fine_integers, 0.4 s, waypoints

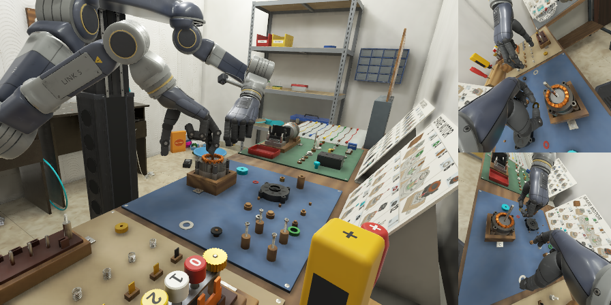R 408 -161 154, 0 0 -100, 58 81 0, 86, tips 15 -4 124, 23 97 126, 7 97 125, -10 40 66, -22 39 60. L 417 13 121, -5 -1 -100, -17 98 0, 5, tips 17 -32 107, 18 -59 109, 7 -45 64, -10 -41 58, -22 -41 52. Base. Camera 764 -585 332, -49 82 -32, 85 53 6
40756,-16144,15361,-9574,-29916,-6,8628,1514,-386,12421,2337,9747,12569,651,9737,12539,-999,3999,6571,-2159,3925,5965,41734,1298,12142,2713,-30790,141,516,1746,-3177,10717,1806,-5922,10854,664,-4464,6419,-1036,-4147,5780,-2152,-4110,5213,0,0,0

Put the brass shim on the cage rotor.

40762,-16164,15357,-9577,-29919,-3,8629,1512,-465,12427,2381,9823,12571,653,9719,12540,-1001,4003,6586,-2120,3933,5915,37158,-957,16162,7678,-29877,209,0,1749,-3479,10465,1898,-5324,10513,665,-4465,6409,-1055,-4165,5770,-2092,-4066,5226,13,9,1
